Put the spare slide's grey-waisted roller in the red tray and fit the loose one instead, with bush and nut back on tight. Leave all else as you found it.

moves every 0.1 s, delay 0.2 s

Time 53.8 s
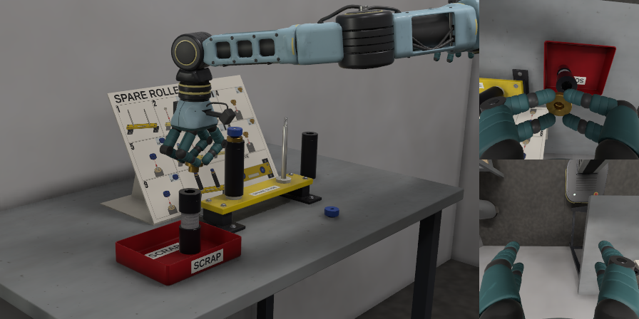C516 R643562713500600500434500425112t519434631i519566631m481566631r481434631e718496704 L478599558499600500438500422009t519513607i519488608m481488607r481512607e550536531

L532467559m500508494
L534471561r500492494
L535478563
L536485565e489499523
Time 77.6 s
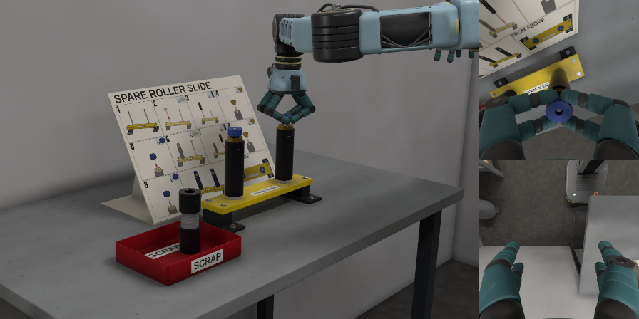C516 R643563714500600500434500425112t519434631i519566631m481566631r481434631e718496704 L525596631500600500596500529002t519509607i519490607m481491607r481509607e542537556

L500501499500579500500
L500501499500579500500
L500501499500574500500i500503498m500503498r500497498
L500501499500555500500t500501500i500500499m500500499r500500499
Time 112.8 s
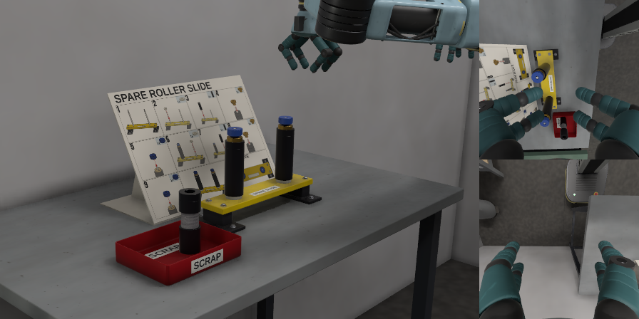C516 R643563714500600500434500425112t519434631i519566631m481566631r481434631e718496704 L536563621500600500569500428040t519528612i519472613m481472612r481528612e543527547

done
